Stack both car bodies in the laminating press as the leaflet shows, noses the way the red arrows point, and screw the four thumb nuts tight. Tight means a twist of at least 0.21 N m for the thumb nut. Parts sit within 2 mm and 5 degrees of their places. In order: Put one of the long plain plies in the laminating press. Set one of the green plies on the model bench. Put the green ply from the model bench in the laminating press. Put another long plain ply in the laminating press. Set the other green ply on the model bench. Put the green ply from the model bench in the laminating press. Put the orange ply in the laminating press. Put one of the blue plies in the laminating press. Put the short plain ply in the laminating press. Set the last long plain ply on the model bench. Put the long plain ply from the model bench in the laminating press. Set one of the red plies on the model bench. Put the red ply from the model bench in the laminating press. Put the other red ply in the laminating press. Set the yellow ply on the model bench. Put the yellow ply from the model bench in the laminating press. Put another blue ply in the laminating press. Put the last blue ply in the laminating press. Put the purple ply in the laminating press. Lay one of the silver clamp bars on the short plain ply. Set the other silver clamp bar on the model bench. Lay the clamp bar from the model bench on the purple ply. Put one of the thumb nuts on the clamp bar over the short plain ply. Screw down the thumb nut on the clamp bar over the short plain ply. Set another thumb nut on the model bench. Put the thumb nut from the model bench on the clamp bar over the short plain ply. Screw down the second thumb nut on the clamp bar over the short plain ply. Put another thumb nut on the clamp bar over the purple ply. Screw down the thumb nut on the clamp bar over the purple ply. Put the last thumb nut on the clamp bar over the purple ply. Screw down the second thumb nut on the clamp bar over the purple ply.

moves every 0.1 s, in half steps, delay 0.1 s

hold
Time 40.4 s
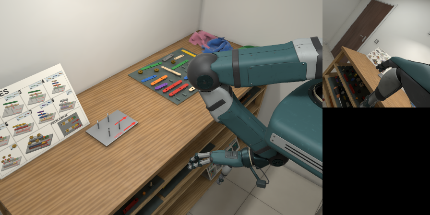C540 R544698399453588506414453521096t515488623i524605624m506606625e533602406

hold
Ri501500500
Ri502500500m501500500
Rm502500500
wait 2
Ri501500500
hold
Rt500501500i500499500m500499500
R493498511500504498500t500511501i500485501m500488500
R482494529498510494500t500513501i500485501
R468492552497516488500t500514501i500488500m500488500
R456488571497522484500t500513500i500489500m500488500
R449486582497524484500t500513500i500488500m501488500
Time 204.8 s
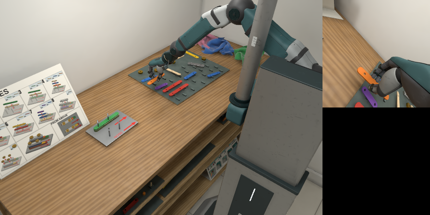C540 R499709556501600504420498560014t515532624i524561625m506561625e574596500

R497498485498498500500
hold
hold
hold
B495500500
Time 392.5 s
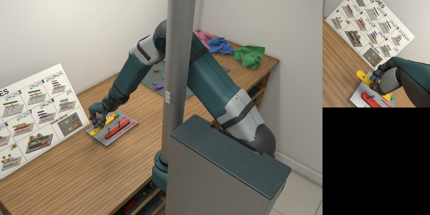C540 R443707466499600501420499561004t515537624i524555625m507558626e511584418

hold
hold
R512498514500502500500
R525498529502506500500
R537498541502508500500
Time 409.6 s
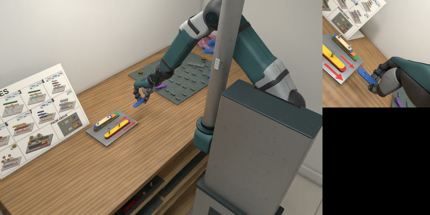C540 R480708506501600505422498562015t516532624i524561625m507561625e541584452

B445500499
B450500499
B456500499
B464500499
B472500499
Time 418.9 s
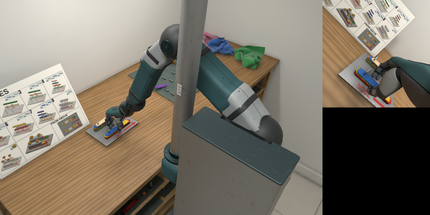C540 R456723479499600504423496563028t515525624i523568625m506569625e515594433

R500466498
R506444501500502500500
R515428509498504500500
R536438525498508498500
R566468542498514498500
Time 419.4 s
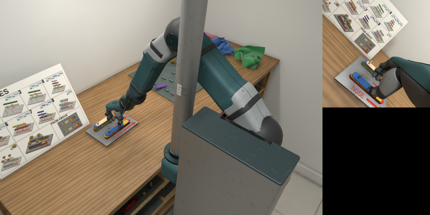C540 R458710480499600504424497565028t515525624i523568625m506568625e521584430

R585492556498518498500
R593500561498520498500
R593504561498520498500
R591504559498520498500
R582502553498518498500
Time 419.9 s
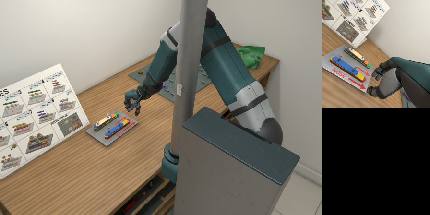C540 R480709493501600502436499577028t515525624i523568625m506568625e531582436

R566500542500514498500
R544500528500510498500
R522500514
hold
hold
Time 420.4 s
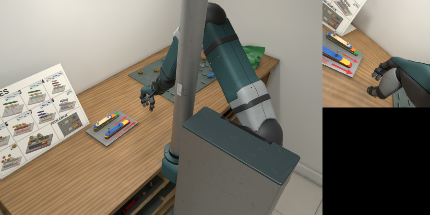C540 R492709501502600501443500582028t515525624i523568625m506568625e536581439

hold
B502500500
B507500500
B515500500
B523500500
B531500500
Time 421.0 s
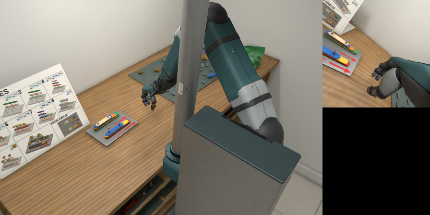C540 R495709504502600502443500582028t515525624i523568625m506568625e540581443

B539500501
B546500501
B552500501
B557500501
B562500501
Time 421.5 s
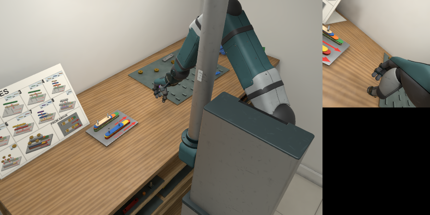C540 R508709519502600502443500582028t515525624i523568625m506568625e552581457

B566500501
B570500501
B572500501
B574500501
B574500501
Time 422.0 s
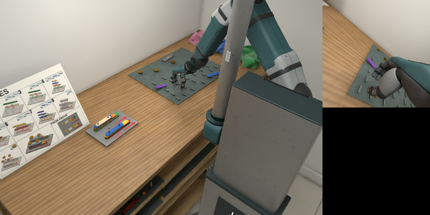C540 R531709545502600502443500582028t515525624i523568625m506568625e575581484

R500500500 B574500501
B572500501
B570500501
B567500501
B563500501
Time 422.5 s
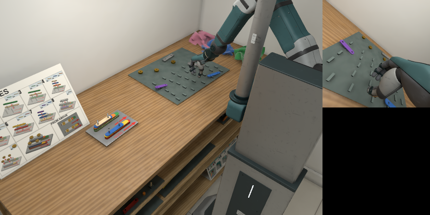C540 R556709574502600501443500582028t515525624i523568625m506568625e599581512

B557500501
B552500501
B546500501
B540500501
B532500500
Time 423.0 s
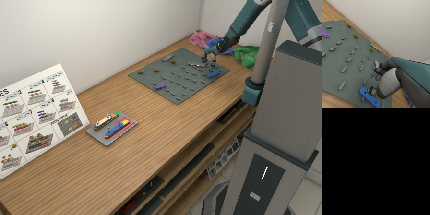C540 R574709596502600501442500582028t515525624i523568625m506568625e618581534

B524500500
B516500500
B508500500
hold
hold
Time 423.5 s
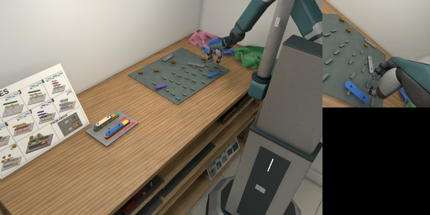C540 R582709604502600501442500582028t515525624i523568625m506568625e626581543

hold
hold
hold
hold
R489500486500500502500
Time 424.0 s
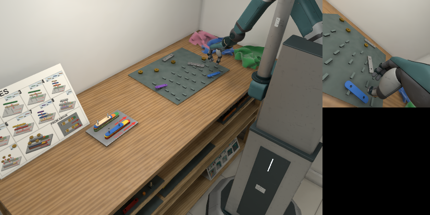C540 R582709604502600502442500582028t515525624i523568625m506568625e626581543

R474500468497498504500
R458500451497496506500
R450500441495496507500
R447500437495496507500
R447500439495496507500
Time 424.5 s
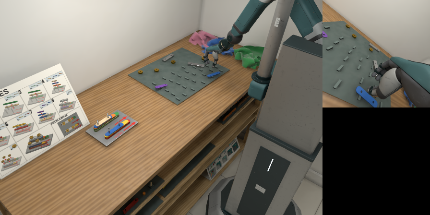C540 R574709595499600499441500580028t515525624i523568625m506568625e622581540

R453502446495496507500
R463500458495498505500
R478500475
hold
hold
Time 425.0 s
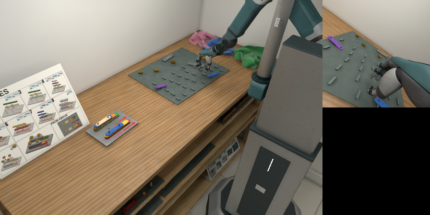C540 R563709584494600495439500579028t515525624i523568625m506568625e617580535

R498500498
hold
hold
hold
R500500498
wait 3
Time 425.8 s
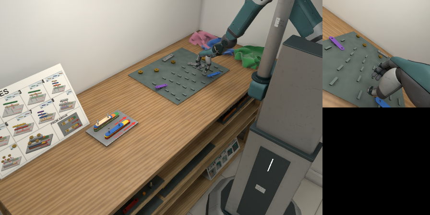C540 R563709583494600495439500579028t515525624i523568625m506568625e617580535

B504500500
B517500499
B533500499
B545500499
B549500498
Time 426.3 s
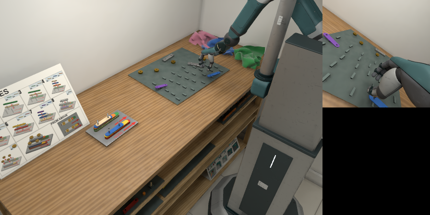C540 R571709593494600495439500579028t515525624i523568625m506568625e625580544

B545500498
B533500499
B516500500
hold
hold
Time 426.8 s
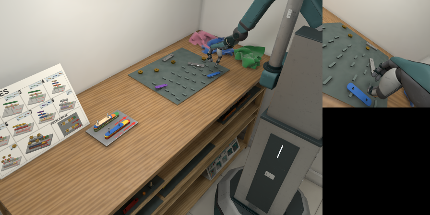C540 R581709603493600495439500579028t515525624i523568625m506568625e634580554

hold
R503500505500500500500
hold
hold
hold
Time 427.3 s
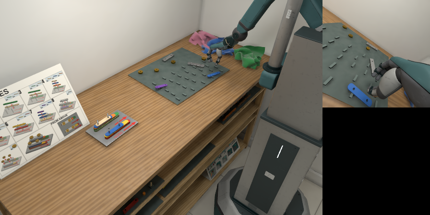C540 R580709603494600495439500579028t515525624i523568625m506568625e634580554

hold
R508522491
R515544485
R517558483
R517560487
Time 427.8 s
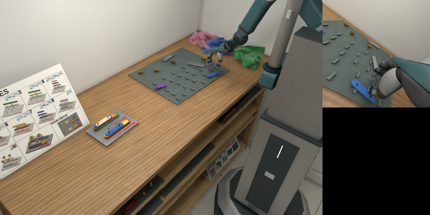C540 R583717601494600495439500579028t515525624i523568625m506568625e632584557

R510554490
R505542497
R500522498
R500506500
hold
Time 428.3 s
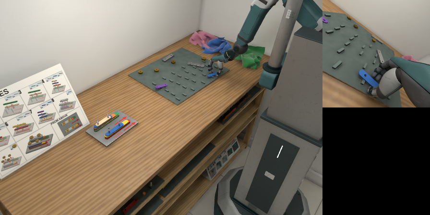C540 R584726600494600495439500579028t515525624i523568625m506568625e629591560

hold
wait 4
R500500502t500505500i500495500m500496500
hold
R502500500t500505500i500495500m500496500
Rt500504500i500495500m500496500
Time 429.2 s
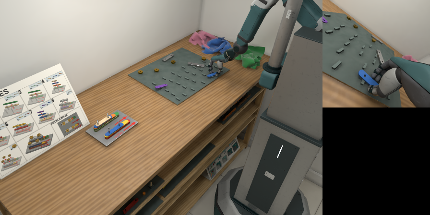C540 R584726600494600495439500579020t515529624i523564625m506565625e629591560

Rt500504500i500495500m500496500
Rt500499500i500500499m500496500
Rt501504499i500497499m500499500
Rt501513496i499494498m500496498
Rt502521493i499490497m500493496
Rt502520493m499492496
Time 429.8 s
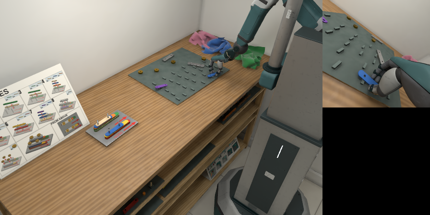C540 R584726600494600495439500579015t515531624i524561625m506561625e629591560

Rt502512496i499493498m499496498
Rt502509497
Rt502511496m500495498
Ri499496499
Rt502513496m500494498
